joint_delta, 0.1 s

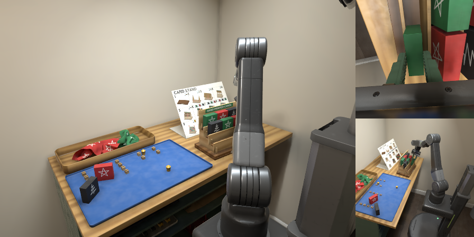R joints 48 42 66 8 65 -137, 432 -472 145, 16 0 -99, 98 -7 16, 26. Torso joints 403. Base. Camera -268 495 618, 75 -56 -36, -60 -80 -2

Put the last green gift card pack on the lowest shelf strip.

R500500499500501500515 B500500500
